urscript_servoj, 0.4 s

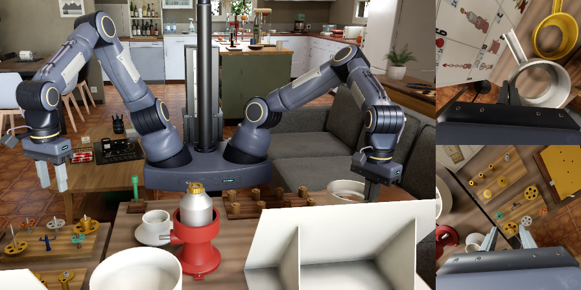R joints 11 19 -14 87 -15 66 12, 443 -420 203, 0 0 -100, -50 -86 0, 46. L joints 41 40 43 78 -49 74 -55, 524 376 144, 1 0 -100, -90 -43 -1, 2. Torso joints 467. Base. Camera 1280 -121 614, -93 12 -36, 13 99 0
servoj([0.1924, 0.3343, -0.2368, 1.5252, -0.2618, 1.1601, 0.2040]) # right
rq_move(148) # right
servoj([0.7207, 0.7001, 0.7531, 1.3690, -0.8479, 1.2903, -0.9585]) # left
rq_move(251) # left
set_torso([0.467])
set_base([0.000, 0.000, 0.0000])

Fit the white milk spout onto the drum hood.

servoj([0.6099, 0.6122, 0.7202, 1.4113, -0.7642, 1.3323, -0.5851]) # left
rq_move(254) # left
set_base([0.000, 0.000, 0.0001])
